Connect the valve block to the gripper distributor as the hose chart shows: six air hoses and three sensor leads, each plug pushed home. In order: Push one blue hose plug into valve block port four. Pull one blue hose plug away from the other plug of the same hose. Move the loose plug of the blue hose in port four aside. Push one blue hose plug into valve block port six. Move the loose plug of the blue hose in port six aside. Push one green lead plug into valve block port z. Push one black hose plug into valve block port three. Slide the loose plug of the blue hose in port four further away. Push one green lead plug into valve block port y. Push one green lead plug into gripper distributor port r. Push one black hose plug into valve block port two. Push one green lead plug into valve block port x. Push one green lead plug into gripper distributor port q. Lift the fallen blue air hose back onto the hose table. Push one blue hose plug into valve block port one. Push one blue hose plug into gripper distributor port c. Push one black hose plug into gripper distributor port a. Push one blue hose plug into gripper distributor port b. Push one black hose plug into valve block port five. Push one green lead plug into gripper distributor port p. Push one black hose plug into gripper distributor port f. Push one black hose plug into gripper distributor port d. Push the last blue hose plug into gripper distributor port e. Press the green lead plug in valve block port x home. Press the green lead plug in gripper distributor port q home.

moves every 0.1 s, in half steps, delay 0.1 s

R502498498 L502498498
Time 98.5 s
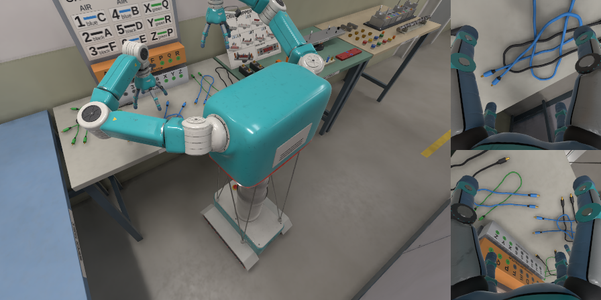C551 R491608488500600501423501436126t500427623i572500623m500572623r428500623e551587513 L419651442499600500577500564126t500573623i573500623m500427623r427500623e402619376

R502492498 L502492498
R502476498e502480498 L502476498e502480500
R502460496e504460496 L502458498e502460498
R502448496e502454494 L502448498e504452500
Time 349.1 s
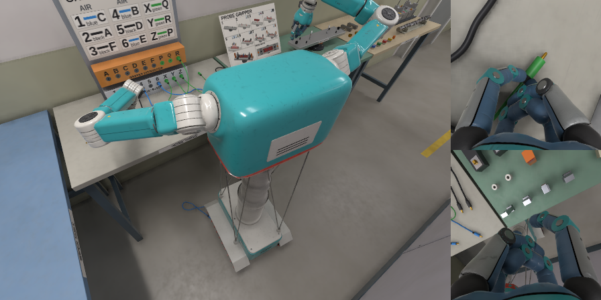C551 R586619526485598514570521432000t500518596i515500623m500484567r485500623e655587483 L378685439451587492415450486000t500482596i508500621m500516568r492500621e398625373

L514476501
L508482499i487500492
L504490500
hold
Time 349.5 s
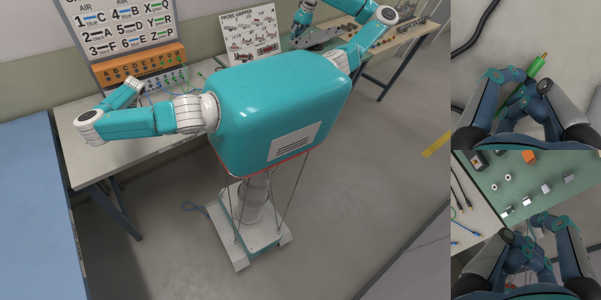C551 R586619526485598514570521432000t500518596i515500623m500484567r485500623e655587483 L380681439451587492415450486000t500482596i508500621m500516567r492500621e398623373

hold
hold
L500488498
L500476498500502500500
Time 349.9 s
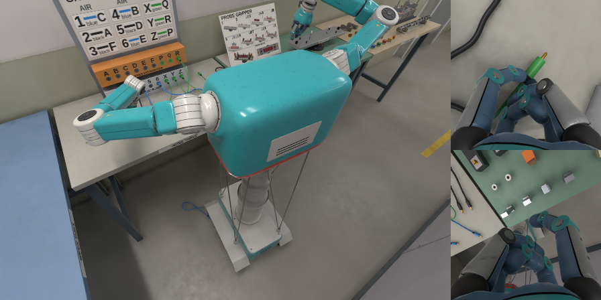C551 R586619526485598514570521432000t500518595i515500623m500484567r485500623e655587483 L380680439451587492415450486000t500482596i508500621m500516568r492500621e398623374

L506452502500514502500
L512430503500530504500e491454483
L525412508500540506500
L539406511500544506500
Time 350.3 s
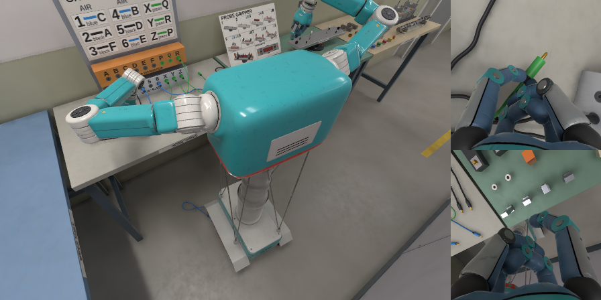C551 R586619526485598514570521432000t500518596i515500623m500484567r485500623e655587483 L382669440448585499415448499000t500482596i508500621m500516568r492500621e396618371

L557408516500542506500
L572412521502538504500
L578416524502536504500
L580418524500534504500
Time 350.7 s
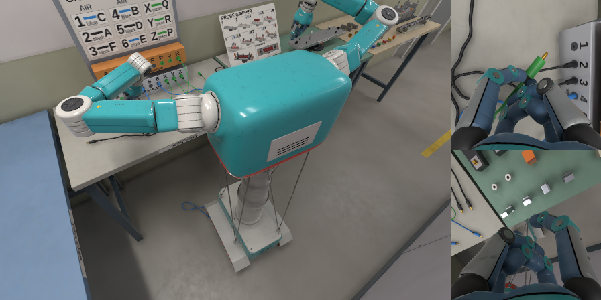C551 R586619526485598514570521432000t500518596i515500623m500484567r485500623e655587483 L395649445447583517421444524000t500482596i508500621m500516567r492500621e395608370

L584420524500532502500
L586424523502530502500e504464548
L588428523502530504500e508448550
L592434525502532504500e512442555
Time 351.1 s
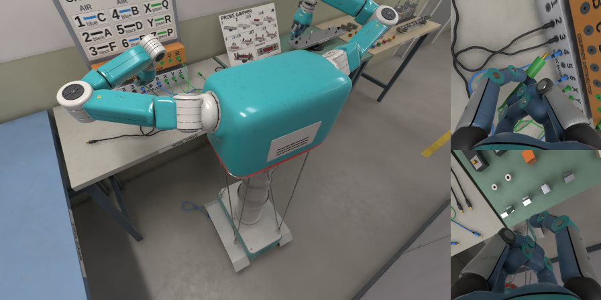C551 R586619526485598514570521432000t500518596i515500623m500484567r485500623e655587483 L414633451450581530430442542000t500482596i508500621m500516568r492500621e396602378

L598442524502530504500e519440563
L602450524504528504500e527438568
L604456526506528506500e533436570
L606464526506528506500e542436571
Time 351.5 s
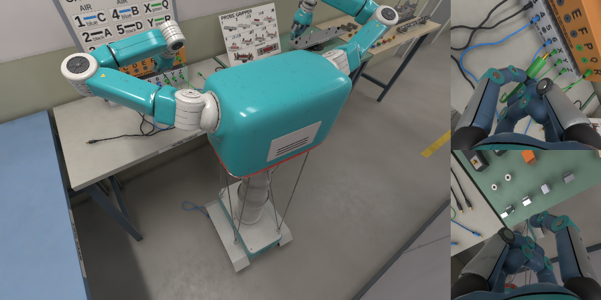C551 R586619526485598514570521432000t500518596i515500623m500484567r485500623e655587483 L435621457456579543443438555000t500482596i508500621m500516567r492500621e400589392

L609470530504526504500e550442576
L603478538504524504500e555466582
L589498555504520504500e551496582
L566522571504514502500e546518575
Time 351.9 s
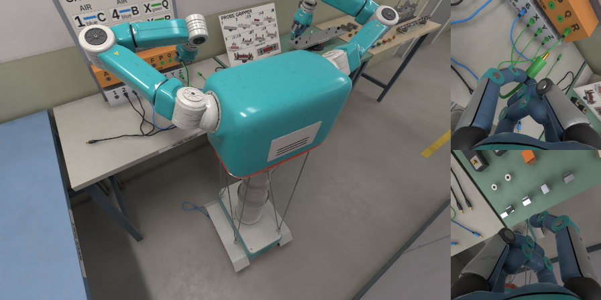C551 R586620526485598514570521432000t500518595i515500623m500484567r485500623e655587483 L458616466462575554457434562000t500482596i508500621m500516568r492500621e410577409

L522544579502508498500e524536546
L478560578498502496500e499548518
L447566572494500496500e484550499
L433568565494500494500e479552490
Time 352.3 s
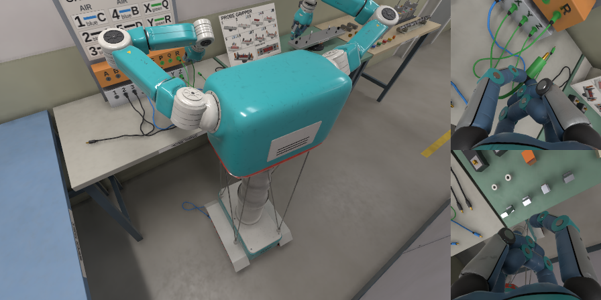C551 R586619526485598514570521432000t500518596i515500623m500484567r485500623e655587483 L459629485466577554459436565000t500482596i508500621m500516568r492500621e415587420

L427566564494500494500e477556486
L425562562492502495500
L432552559489502493500
L444542556489500493500
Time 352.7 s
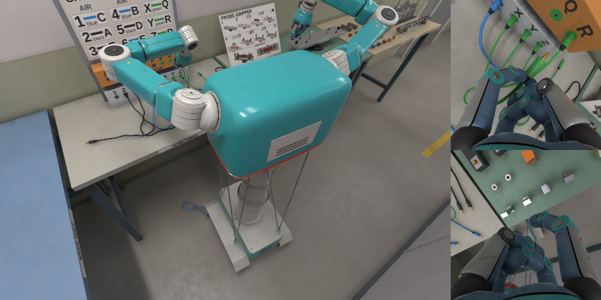C551 R586619526485598514570521432000t500518596i515500623m500484567r485500623e655587483 L445641497469581549457442569000t500482596i508500621m500516567r492500621e413595419

L463526539
L482512521
L492504507
hold
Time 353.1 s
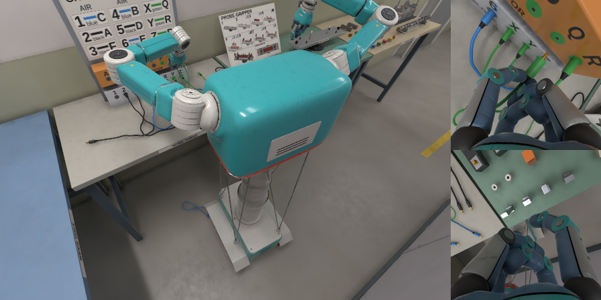C551 R586619526485598514570521432000t500518596i515500623m500484567r485500623e655587483 L438647505471584546455446571000t500482596i508500621m500516568r492500621e414599421

hold
hold
L500496500
L498496504502498500500
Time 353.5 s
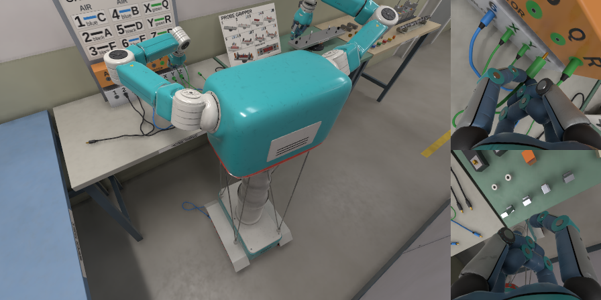C551 R586619526485598514570521432000t500518596i515500623m500484567r485500623e655587483 L438647505471584546455445571000t500482596i508500621m500516568r492500621e414599421

L498496506502496502500
L498498506502494502500
L499498508
L497498508502496500500
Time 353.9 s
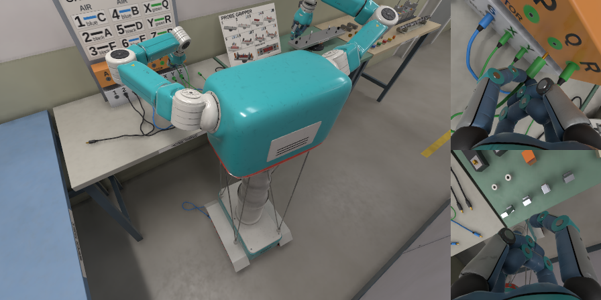C551 R586619526485598514570521432000t500518595i515500623m500484567r485500623e655587483 L437647507469583546453444569000t500482596i508500621m500516567r492500621e415600422

L496496506502494502500
L496496506502494502500
L497496508
L497498508
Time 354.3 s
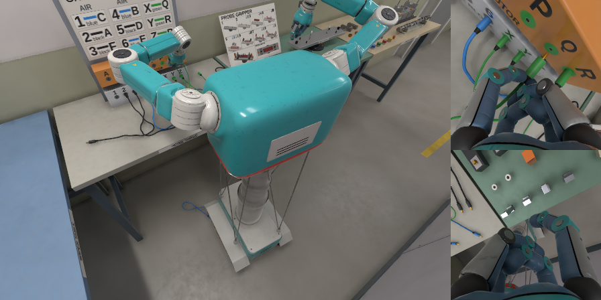C551 R586619526485598514570521432000t500518596i515500623m500484567r485500623e655587483 L436647509467582546451443566000t500482596i508500621m500516568r492500621e416600423

L496498506
L496496506
L496496506
L496494504
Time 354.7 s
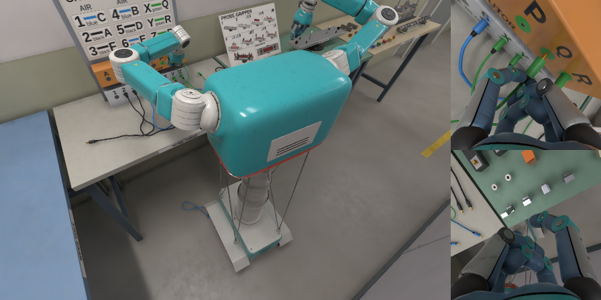C551 R586619526485598514570521432000t500518595i515500623m500484567r485500623e655587483 L435647510467582546452443567000t500482596i508500621m500516568r492500621e417600424

L496494504
hold
L500498498
hold
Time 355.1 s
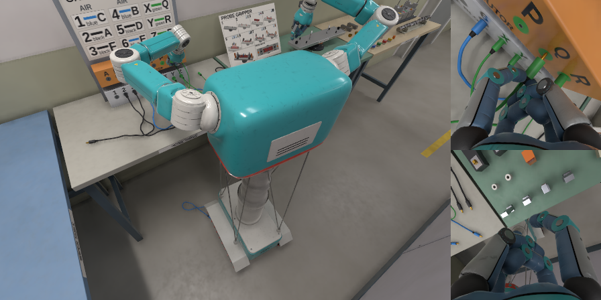C551 R586619526485598514570521432000t500518596i515500623m500484567r485500623e655587483 L435647511467582546452443566000t500482596i508500621m500516568r492500621e417600424

hold
hold
hold
hold
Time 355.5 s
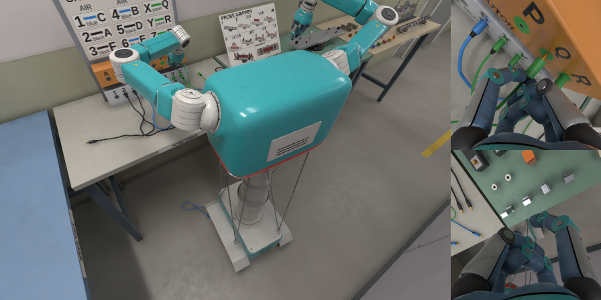C551 R586619526485598514570521432000t500518596i515500623m500484567r485500623e655587483 L435647510467582546452443566000t500482596i508500621m500516568r492500621e417600424

hold
L498496500
L498496502
L498496504
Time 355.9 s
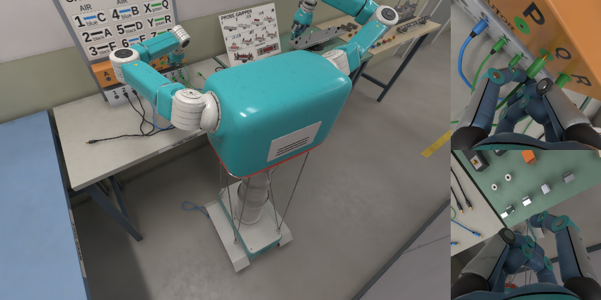C551 R586619526485598514570521432000t500518595i515500623m500484567r485500623e655587483 L435647510467582546452443566000t500482596i508500621m500516567r492500621e417600424

L496496506
hold
L500498498
L500496498
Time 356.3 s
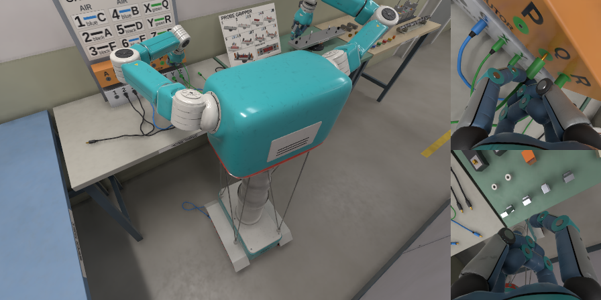C551 R586619526485598514570521432000t500518596i515500623m500484567r485500623e655587483 L435647511467582546452443566000t500482596i508500621m500516568r492500621e417600424

hold
L500496500
hold
hold
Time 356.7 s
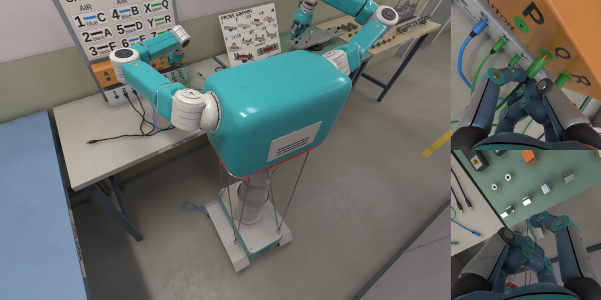C551 R586619526485598514570521432000t500518595i515500623m500484567r485500623e655587483 L435647511467582546451443566000t500482596i508500621m500516568r492500621e417600424

L496496504
L493496511
L489494515
L487494517502498502500
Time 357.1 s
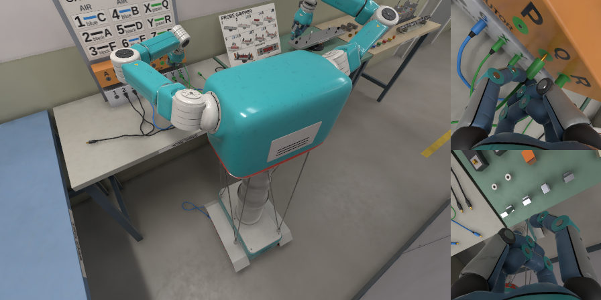C551 R586619525485598514570521432000t500518596i515500623m500484567r485500623e655587483 L435647511467583546451444567000t500482596i508500621m500516567r492500621e417601425

L485494519
L483494519
L481492519
L481492517
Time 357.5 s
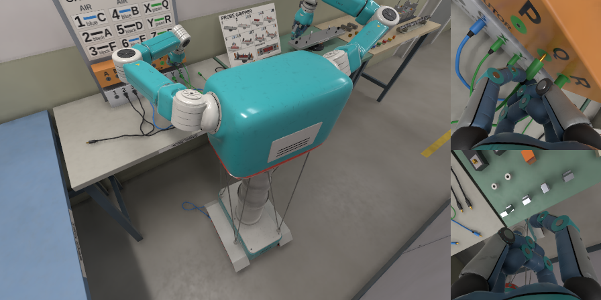C551 R586619525485598515570521432000t500518596i515500623m500484567r485500623e655587483 L435648512467583545451444567000t500482596i509500620m500516568r492500621e418601425

L485490511
L488492505
L492492503
L494494500
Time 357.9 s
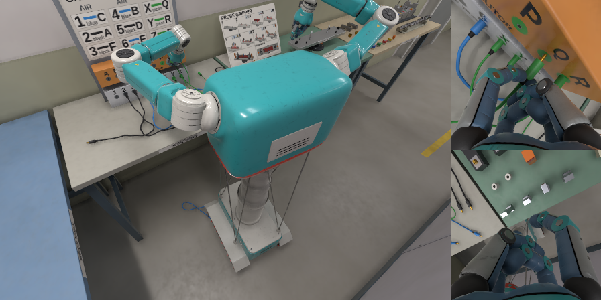C551 R586619525485598514570521432000t500518595i515500623m500484567r485500623e655587483 L435647511467582546451443566000t500482596i508500620m500516568r492500621e418601425

hold
L496496502
hold
hold
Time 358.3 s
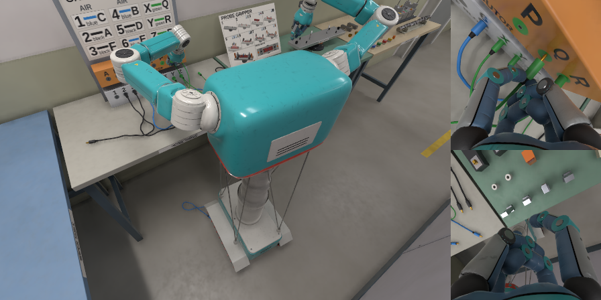C551 R586619526485598514570521432000t500518596i515500623m500484567r485500623e655587483 L435647511466582546451443566000t500482596i508500620m500516567r492500621e417600425

L493496509
L489496513
L487494515
L483494519
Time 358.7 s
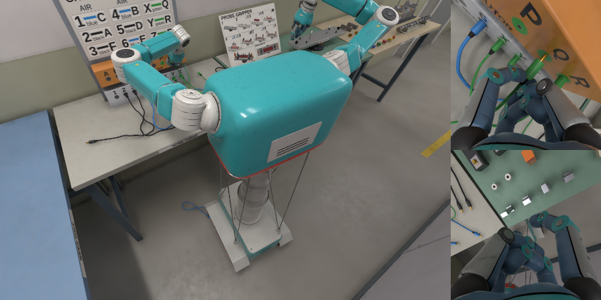C551 R586619525485598514570521432000t500518595i515500623m500484567r485500623e655587483 L435647511467583546451443566000t500482596i509500620m500516568r492500621e418601425

L482494521
L480492524
L478492522
L494502504
